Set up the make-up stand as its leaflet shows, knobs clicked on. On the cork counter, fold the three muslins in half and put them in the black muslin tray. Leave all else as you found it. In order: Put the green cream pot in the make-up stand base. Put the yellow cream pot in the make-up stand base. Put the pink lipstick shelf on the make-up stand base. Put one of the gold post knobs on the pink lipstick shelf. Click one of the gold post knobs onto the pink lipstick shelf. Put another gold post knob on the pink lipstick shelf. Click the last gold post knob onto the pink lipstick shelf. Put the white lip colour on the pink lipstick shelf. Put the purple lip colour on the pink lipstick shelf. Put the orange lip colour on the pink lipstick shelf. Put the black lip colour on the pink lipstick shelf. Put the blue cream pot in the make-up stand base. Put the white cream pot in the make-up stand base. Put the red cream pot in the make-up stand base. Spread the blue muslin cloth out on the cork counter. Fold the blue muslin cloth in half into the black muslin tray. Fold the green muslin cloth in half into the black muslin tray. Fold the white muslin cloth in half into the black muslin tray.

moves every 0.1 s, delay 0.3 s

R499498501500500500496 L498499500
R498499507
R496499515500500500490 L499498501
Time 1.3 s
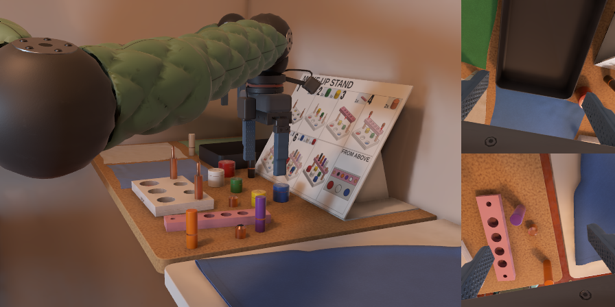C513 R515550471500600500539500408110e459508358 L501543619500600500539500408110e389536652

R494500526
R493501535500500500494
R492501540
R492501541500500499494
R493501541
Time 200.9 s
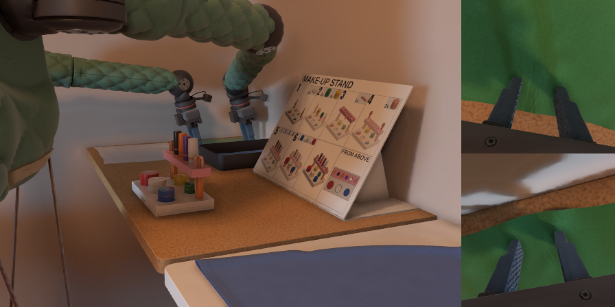C513 R517582687524597509536500407038e516487562 L473582670524597509536500407039e350509602

hold
R499501498500500500493 L499502499500500500493
hold
R498501499
R498501499500500500491 L498502499500500500491
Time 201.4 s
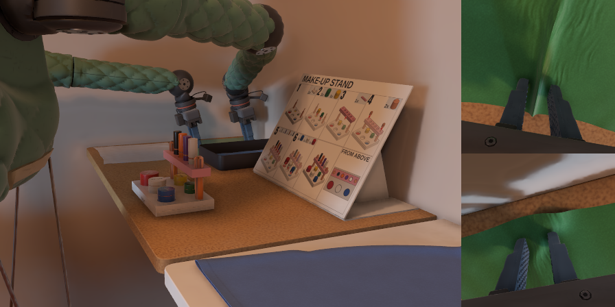C513 R517582687524597509536500407024e516487562 L473582670524597509536500407024e350509602

hold
hold
hold
R499501498500500500495 L498502499500500500495
hold
hold
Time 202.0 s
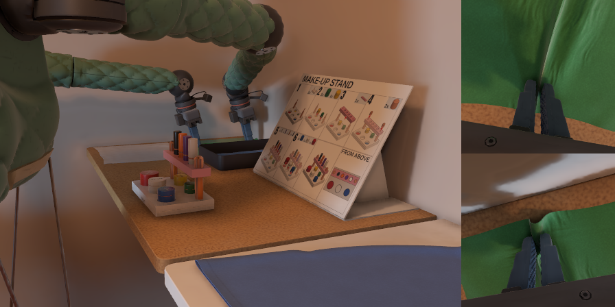C513 R517582687523597509536500407008e516487562 L473582670524597509536500407008e350509602

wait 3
R499495498 L499496500e512500497
R499489498 L499489500e510496498
R499479498 L499479499e509493500
R498472498 L499473498e508492500
R498468498e489493507 L499469498e509492500
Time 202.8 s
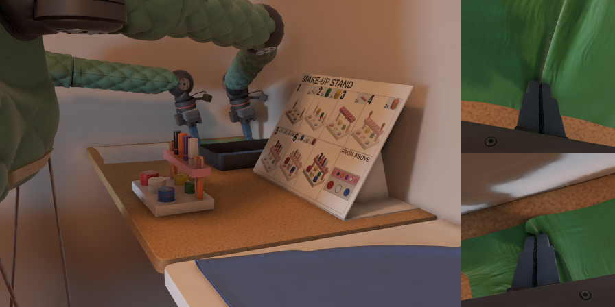C513 R516582687523597509536500407002e516486561 L473582670524597509535500407002e350508602

R497471498 L499471498e512492500
R498472499 L499473499
R498474499 L499473500
R499472499 L499473500
R500471498 L499472499
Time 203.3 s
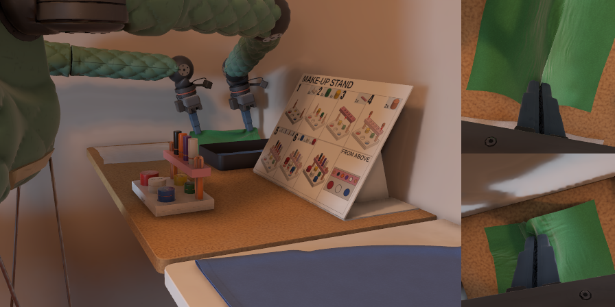C513 R516570687523597509536500407002e520478560 L473570670524597509536500407002e348502604

R500472497 L499472497
R500471496499499499500 L500471496e511490500
R501473493 L502474492499499500500e511490499
R502476490 L503476489498499499500
R504478486499500500500 L505478485
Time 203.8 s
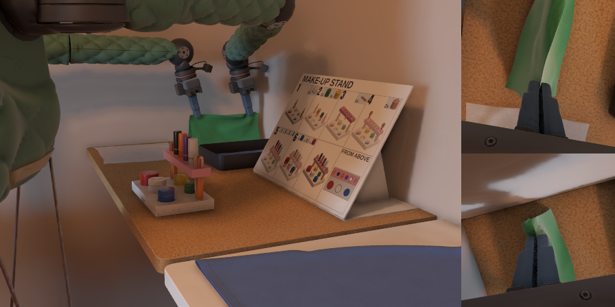C513 R516556687523597509536500407002e522471558 L473556670524597509536500407002e346495606

R506481482498499499500 L506481481498500499500
R506484480497499499500 L507484478498499499500
R506487479497499499500 L507487478498499499500
R506489479498499499500 L507489478497499499500
R506491481498499499500 L506492480
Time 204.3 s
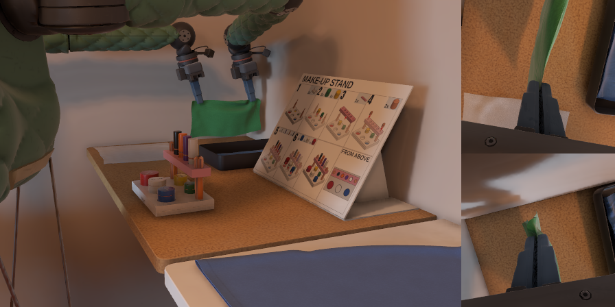C513 R519544681524597508537498407002e528463553 L476544664525596507536497407002e346490606

R504494484 L505494483e511502498
R503496488498500500500 L503496488499500499500e509502498
L500497493
R499497498 L499498497499500500500
hold
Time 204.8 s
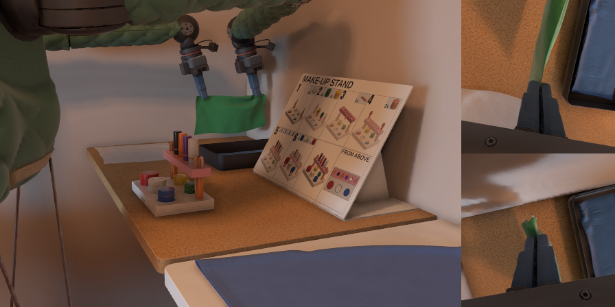C513 R522540671526597504539494408002e535459546 L480540654526596505538494408002e346489607

hold
hold
hold
hold
L498498499
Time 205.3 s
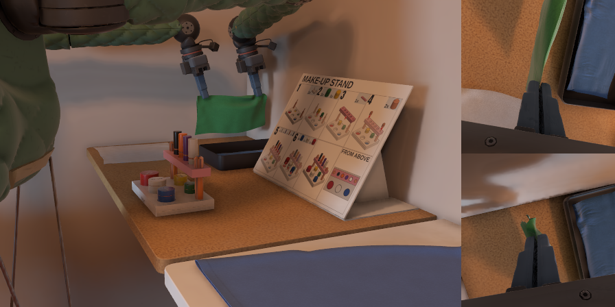C513 R523540670525597503539493408002e536459545 L480540652526596503538493408002e346488607

hold
hold
hold
L499498498
hold
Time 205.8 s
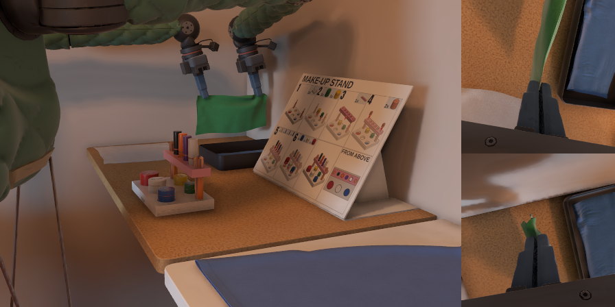C513 R523539670525597503539493408002e536459545 L480539652526596503538493408002e346488607

hold
hold
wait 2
R500498493499500499500 L501498494499499499500
R502498487 L503498488498499499500
R505497481498499499500 L506497481498499499500
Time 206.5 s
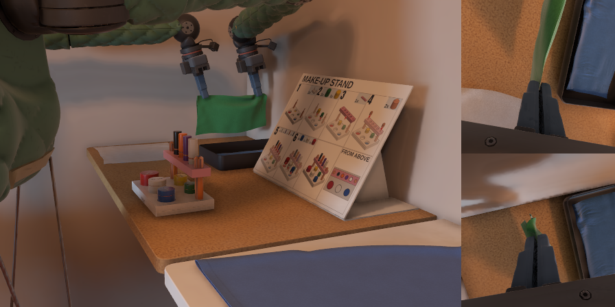C513 R523540670525597503539493408002e536459545 L480539652526596503538493408002e345488607

R508497476496499498500 L508497475497500499500
R508497475496499498500 L509498473496500498500
R509498476496499498500 L509498475496499498500
R508498475496499499500e503501496 L509498474496499498500e513506497
R508498475496500499500 L509498475496499498500
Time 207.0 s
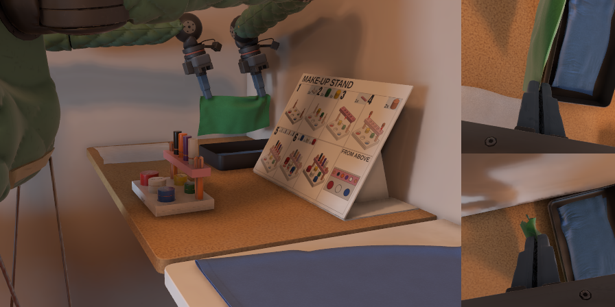C513 R526539662528596500539488409002e540457541 L483539643528596500539488409002e346490606

R509497475496500498500 L509498474496499498500
R509498475496499498500 L510497473496499498500
R509497475496499498500 L509497474496500498500
R509497475496500498500 L509498474496500498500
R509497475496500498500 L509498475496499499500
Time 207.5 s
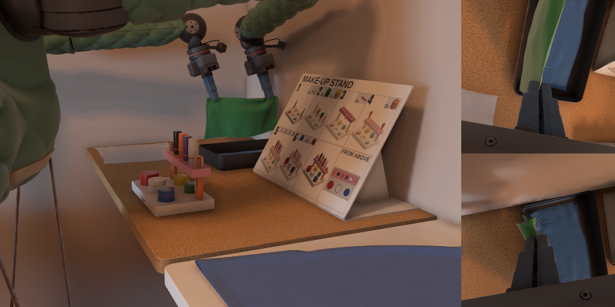C513 R531539649531595493540481410002e547455533 L489539630532595494540481410002e348492606

R509498475496500499500 L509498475496500499500
R510498474496500499500 L510498474496500498500
R509498474496500498500 L510499474497500498500e512508496
R509500475496500498500 L509500475497500498500e512507496
R508502476496500498500 L508502475497500498500
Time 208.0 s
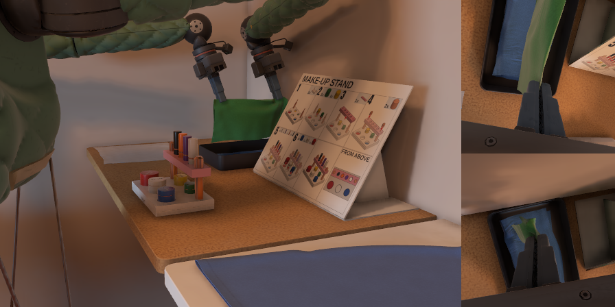C513 R537539636533593487540474412002e553453525 L495539617534593487540473412002e351496605

R507508478497500499500 L507509478497500498500
R506514482498500499500 L506514481497500499500
R505518487498500499500 L504517486
R502517492 L502517492499500499500
R500513496 L500514496
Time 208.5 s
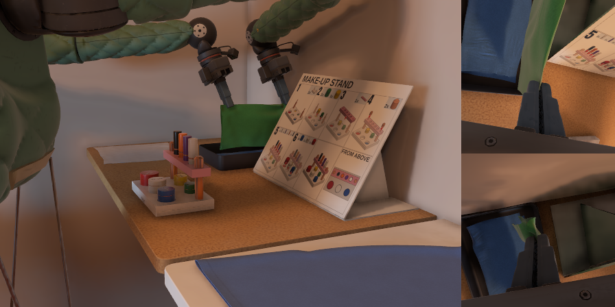C513 R542542623536592482540467414002e558454517 L500542604537591482539467414002e353500603

R499510497e495506510 L499510498
Re494503511 L499504498
R498499499
hold
R499498499
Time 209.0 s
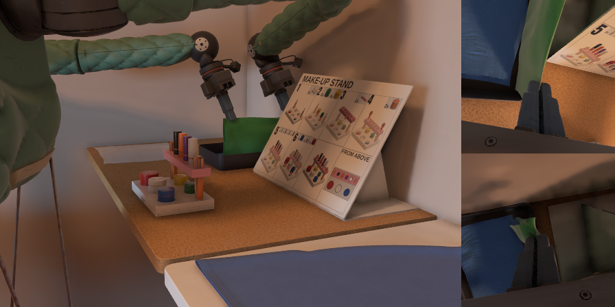C513 R544550621537591480539466415002e559457516 L502550601538591481539466414002e354506602

hold
hold
L499498500
hold
hold
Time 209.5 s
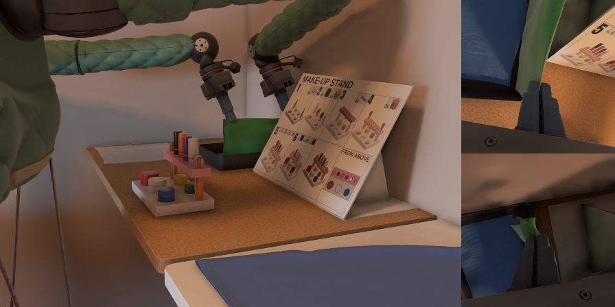C513 R544550620536591481539466415002e559456516 L502550601538591481539466414002e354506602

hold
hold
hold
hold
hold
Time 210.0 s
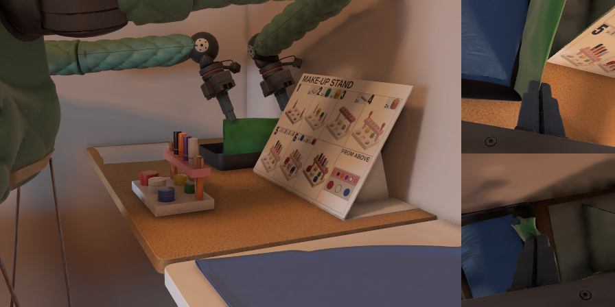C513 R543550621536591481539466415002e559456516 L502550601538591481539466414002e354506602

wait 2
R499502500 L498503500
R498506501 L498507502
R496510504 L496510505e505505498
R495510508 L495510508501500500500
R494509511501500500500 L493509511501500501500
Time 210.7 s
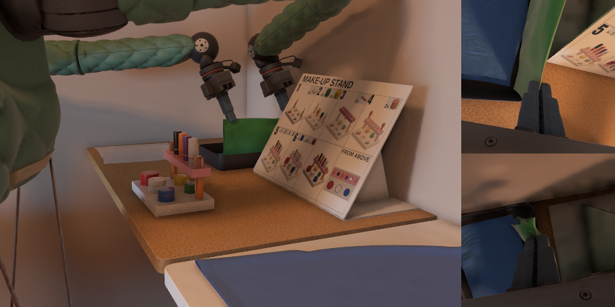C513 R543551621536591481539466415002e559457516 L502551602538591481539466414002e354507602

R493507513502500500500 L493508512501500501500
R493508512503500501500 L493508513502500501500
R493508512503500501500 L493509512503500501500
R494509512503500501500 L494509512503500501500
R493510512503499501500 L494510512503500501500
